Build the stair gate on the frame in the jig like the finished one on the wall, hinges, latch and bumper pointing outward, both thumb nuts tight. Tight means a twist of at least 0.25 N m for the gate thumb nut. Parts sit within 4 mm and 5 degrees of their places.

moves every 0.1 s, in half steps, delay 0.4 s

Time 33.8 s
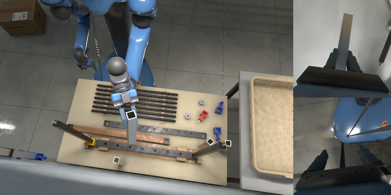C570 R384859438501600507600500493094e390788513 L477699293520536409595517527032e468757357

L403422497498524492500
L401424496499526490500
L400426498501524491500
L401428501503522492500
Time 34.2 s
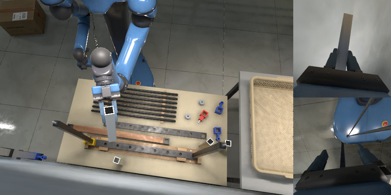C570 R384859438501600507600500493094e389788513 L457683293509535407598515515032e456742356

L402430506507518493500
L400436512510514492500
L400454517516514491500
L405474520523512491500
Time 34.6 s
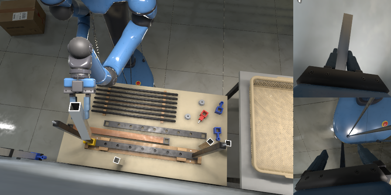C570 R384859438501600507600500493094e389788513 L435667292494537407600508497032e445724359

L427496519523508491500
L453512512519504493500
L478514504511502498500
hold
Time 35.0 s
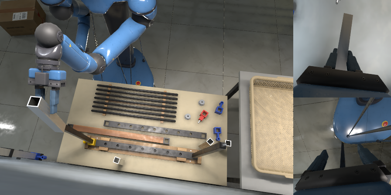C570 R384859438501600507600500493094e389788513 L413657296488549414599502488032e436703367

hold
hold
hold
hold
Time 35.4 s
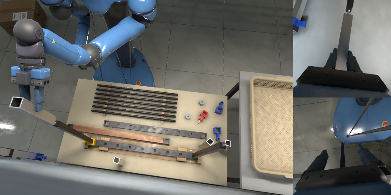C570 R384859438501600507600500493094e390788513 L406659297488557419599500486032e434698370

L500498500
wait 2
L501516503
L500536500
L499540497
R500500500 L500532500501500498500
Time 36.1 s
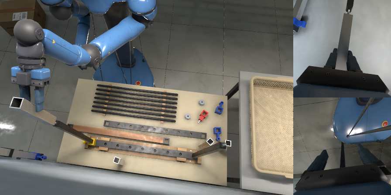C570 R384859438501600507600500493094e390788513 L406659297488557419599500486032e434698370

L501526503
L501520503
L500520500
L500522500
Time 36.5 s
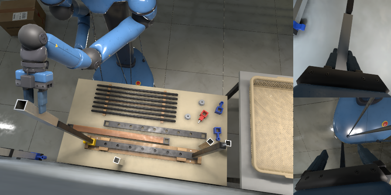C570 R384859438501600507600500493094e390788513 L406666297488557419599500486032e433706368

L500532500
L502544501
L502568501
L500590500
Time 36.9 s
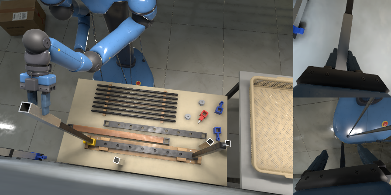C570 R384859438501600507600500493094e390788513 L406672297488558419599500486032e433712368

L500600500
L500602500
L500602500
L500602500
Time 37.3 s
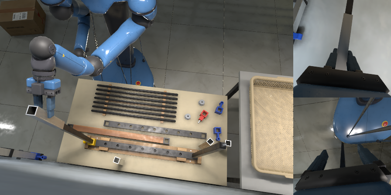C570 R384859438501600507600500493094e390788513 L406684297488557419599500486032e433727368

L502602501
L501604503
L499602502
L500602500
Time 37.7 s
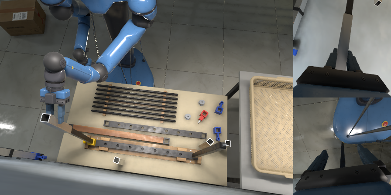C570 R384859438501600507600500493094e390788513 L406707297488557419599500486032e436748371

L500602500
L500602500
L499602502
L501604503
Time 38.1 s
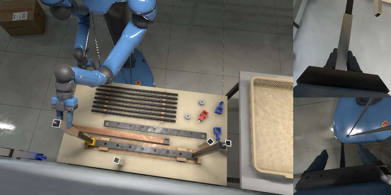C570 R384859438501600507600500493094e390788513 L406731297488558419599500486032e441767378

L502604501
L500602500
L500602500
L500600500
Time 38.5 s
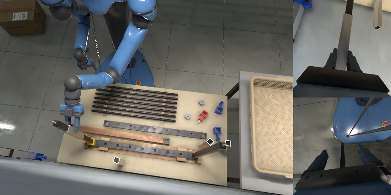C570 R384859438501600507600500493094e390788513 L406754297488558419599500486032e448782386

L502596501
L501586503
L501564503
L499542502
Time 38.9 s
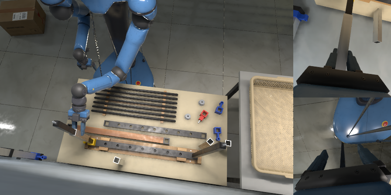C570 R384859438501600507600500493094e390788513 L406778297488558419599500486032e456792395

L500528500
L500522500
L502512501
hold
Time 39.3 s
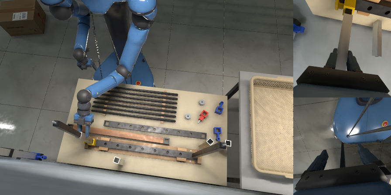C570 R384859438501600507600500493094e390788513 L406795297488558419599500486032e460796399

hold
hold
L500498500500500500514
hold
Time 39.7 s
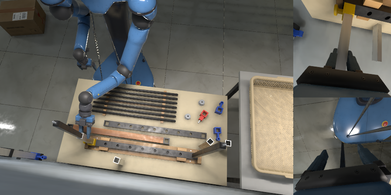C570 R384859438501600507600500493094e390788513 L406799297488558419599500486032e461797400

hold
hold
hold
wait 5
L501490510
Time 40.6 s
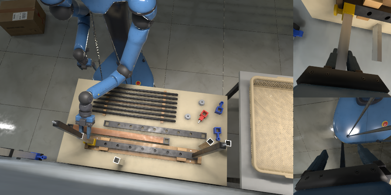C570 R384859438501600507600500493094e390788513 L406799297488558419599500486044e461797400

L504470527
L507456541
L509450544
L523462537503496502509
L548482522510488507500
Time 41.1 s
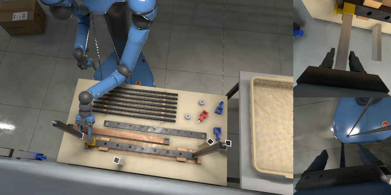C570 R384859438501600507600500493094e390788513 L406797299488558419599500486046e461798401

L578504506517480511500
L603520497520472516500
L619530491522466517500
L623532489522462517500
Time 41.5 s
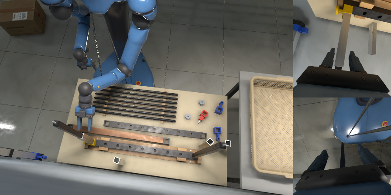C570 R384859438501600507600500493094e390788513 L411788308489559420599502488046e462799403

L623534489519460518500
L624534492519460518500
L624532494518460517500
L623532496516458516500
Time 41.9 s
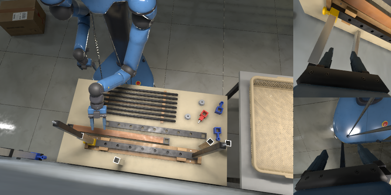C570 R384859438501600507600500493094e390788513 L434793307498570429598514512055e470801401

L622532498516456516500
L623530500514456514500
L623530503513454513500
L624530506512454515500
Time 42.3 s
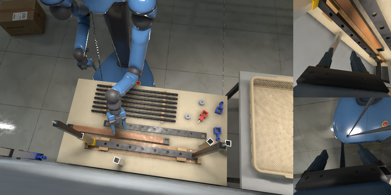C570 R384859438501600507600500493094e390788513 L462800305508580440587524544055e480802400

L624528509512454515500
L622528512513454513500
L621528517511454512500
L620526518509454511500
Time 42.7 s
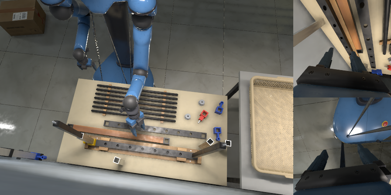C570 R384859438501600507600500493094e390788513 L490807306516587454563526573055e489802397

L619526520509454511500
L619528524508454513500
L619526527507454512500
L618526529508454510500
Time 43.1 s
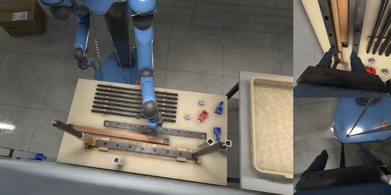C570 R384859438501600507600500493094e390788513 L517814309520593469530525592055e498800395

L617526530508454510500
L616526535506456509500
L614524538505456511500
L612524541505456511500
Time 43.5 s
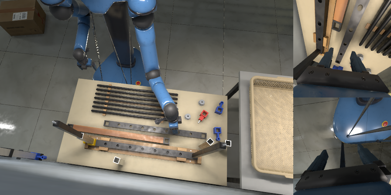C570 R384859438501600507600500493094e390788513 L544820314520596482493519598055e509797392

L611524543505456511500
L611522546503456509500
L609522549503458509500
L607522553501458510500
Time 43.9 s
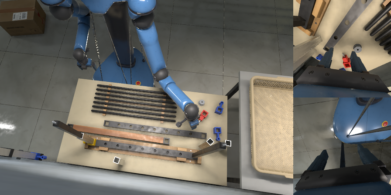C570 R384859438501600507600500493094e390788513 L570826322515599493458512590055e522792391

L602520556499456509500
L596518557499458509500
L579514551498464506500
L555510540498472503500
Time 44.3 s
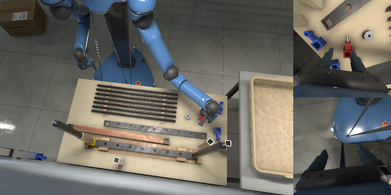C570 R384859438501600507600500493094e390788513 L595832333508600501430505571055e538783391

L532506524499484502500
L513502509500494500500
hold
hold
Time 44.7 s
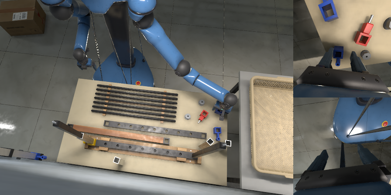C570 R384859438501600507600500493094e390788513 L614836345501600501412500547055e551774393

hold
L499520502499500502500
L501538503
L502540501
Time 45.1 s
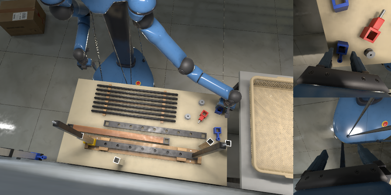C570 R384859438501600507600500493094e390788513 L617836347500600500409500542055e552773394

L500534500
L500528500
L501524498
L500514500
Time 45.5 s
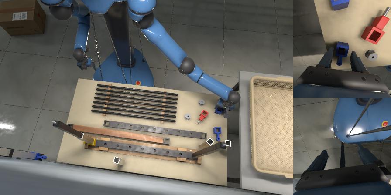C570 R384859438501600507600500493094e390788513 L617843348499600500409500542055e553771393

hold
hold
L500498500500500500460
L500498500500500500460
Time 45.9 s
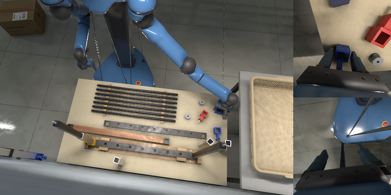C570 R384859438501600507600500493094e390788513 L617848348500600500409500542055e554769392

L500498500500500500460
L500500500
hold
L500498500500500500460
L500498500500500500490
L500500500500500500490
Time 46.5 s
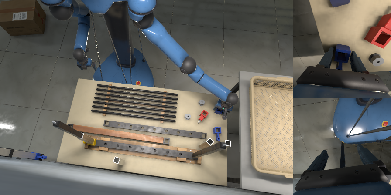C570 R384859438501600507600500493094e390788513 L617848348500600500409500542051e554769392

L500500500500500500490
hold
hold
hold
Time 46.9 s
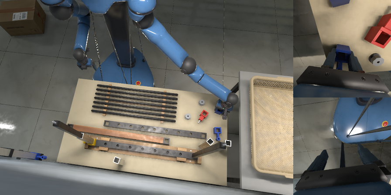C570 R384859438501600507600500493094e390788513 L617848348500600500409500542039e555769392

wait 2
L500474500
L500452500
L496456502500508500500
L492470504500518500500
L489486509501532503500
L488498511499544504500
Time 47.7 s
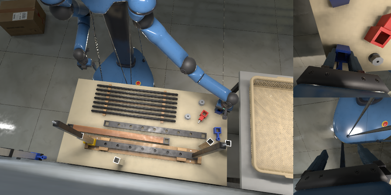C570 R384859438501600507600500493094e390788513 L617843348500600500409500542039e553771393

L487504513499550504500
L487504513501552503500
L487502513499552502500
L488504514499552502500
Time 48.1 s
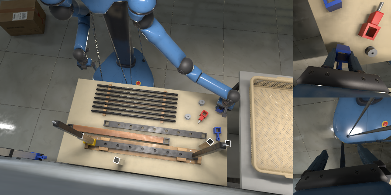C570 R384859438501600507600500493094e390788513 L616839349499600500419499558039e551775395

L491502513499552502500
L494500513497552501500
L496498514497554501500
L496496517497554501500
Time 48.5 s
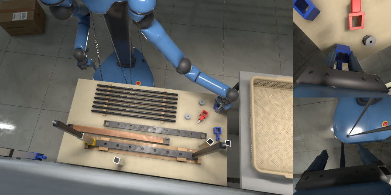C570 R384859438501600507600500493094e390788513 L613840352497600500448498586039e549779398

L498496518497552501500
L499496519498552499500
L500494522498554499500
L501496527498552499500
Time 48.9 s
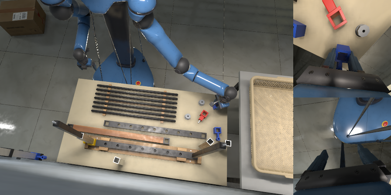C570 R384859438501600507600500493094e390788513 L611840355496600500487500599039e547782400

L505500532498552496500
L504504537499550494500
L504508534501540496500
L505514528501528498500
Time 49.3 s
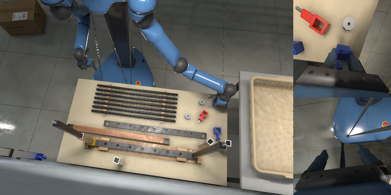C570 R384859438501600507600500493094e390788513 L611839359497600499528502596039e546785403

L504524515501514498500
L501532503
L498530499500502500500
L498524499500502500516
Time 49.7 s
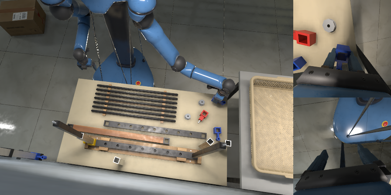C570 R384859438501600507600500493094e390788513 L612841367499600499558501581039e544789407

L500512500500500500500
L500504500
hold
hold
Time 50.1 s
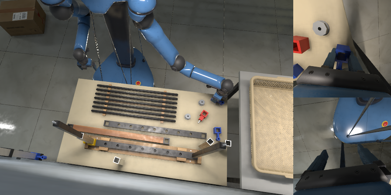C570 R384859438501600507600500493094e390788513 L612847368500600500562500578039e543789408

hold
hold
hold
L500500500494500494500
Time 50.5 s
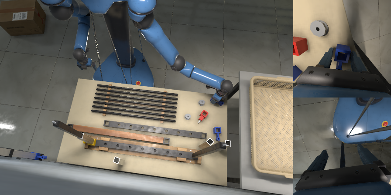C570 R384859438501600507600500493094e390788513 L612848368500600500562500579055e543789408

L501500498488500485500
L503502499483500479500
L503502499479500474500
L503502499477500473500
L501502498477500473500
L501502498478500471500
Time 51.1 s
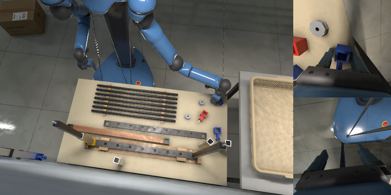C570 R384859438501600507600500493094e390788513 L613848368507600494562500578055e537794411

L501502498478500471500
L501500498477500473500
L501498498477500473500
L502498501477500473500
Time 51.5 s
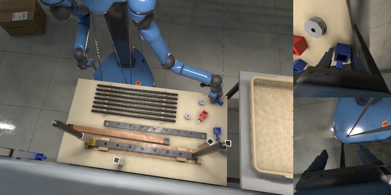C570 R384859438501600507600500493094e390788513 L613849368528593477562501578055e525803419

L502498501478500471500
L500498500480500472500
L498498499481500475500
L500498500483500479500
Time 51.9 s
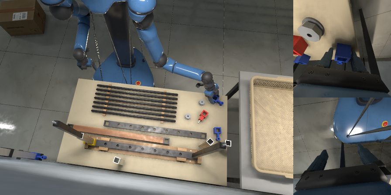C570 R384859438501600507600500493094e390788513 L613849367547580462562501578055e513808426

L500498500488500485500
L500500500493500493500
hold
hold
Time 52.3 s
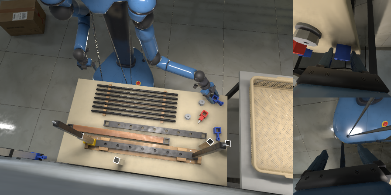C570 R384859438501600507600500493094e390788513 L613848367561563451562500578055e505810431

L500500500500500500460
L500498500500500500460
L500498500500500500460
L499500502500500500460
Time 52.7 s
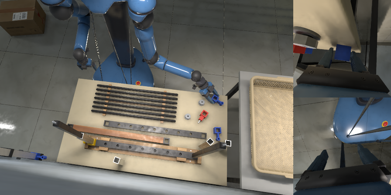C570 R384859438501600507600500493094e390788513 L613848367564557449562500578055e504810431

L499500502500500500490
L500500500500500500490
L500500500500500500490
hold
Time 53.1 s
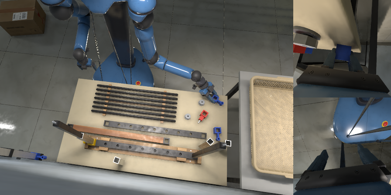C570 R384859438501600507600500493094e390788513 L613848367564557449562500578040e504810431

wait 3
L500474500
L501446498
L500428493
L497418483501502498500
L492414458502504494500
L487412433501504491500
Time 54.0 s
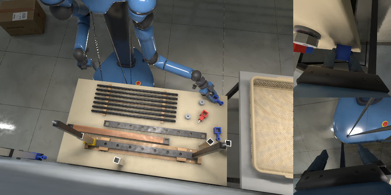C570 R384859438501600507600500493094e390788513 L613844367564557449562500578039e503810431

L485412418499506490500
L484414412498506492500
L483414414497504493500
L483412414497502493500
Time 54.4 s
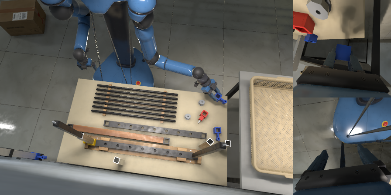C570 R384859438501600507600500493094e390788513 L612826361565556448564498577039e506809428

L484412417498500496500
L485410418498498499500
L487408419497496501500
L486408421497496501500
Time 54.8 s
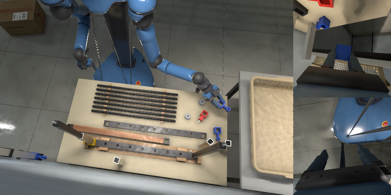C570 R384859438501600507600500493094e390788513 L609807342566551446566495575039e513806419

L485408422496494502500
L484408424494492501500
L485412429496492499500
L487418436496492499500
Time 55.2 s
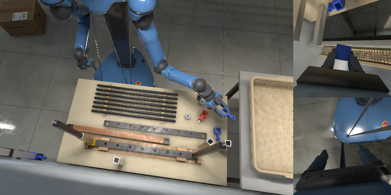C570 R384859438501600507600500493094e390788513 L605786323568550446564495577039e521799403

L489434452496492499500
L494454469497494498500
L498476484
hold
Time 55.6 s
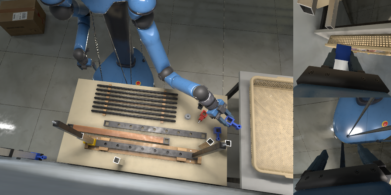C570 R384859438501600507600500493094e390788513 L602767306571548449559498581039e526787386

hold
hold
hold
B500507500
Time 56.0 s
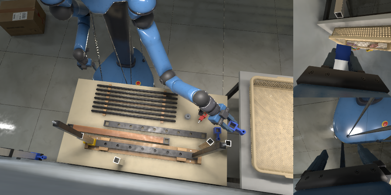C570 R384859438501600507600500493094e390788513 L601758300573547451556499583039e526783381

L500498500500498500500 B500518500
L504502501 B499531500
B499540501
B499545501
B499545501
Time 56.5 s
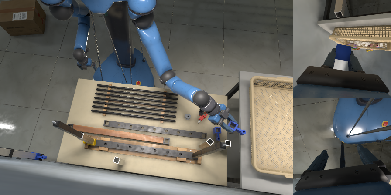C570 R386860438501600507600499493094e393788512 L602757300574546451556499583039e530783380

B499541500
B499533500
B500522500
B500509501
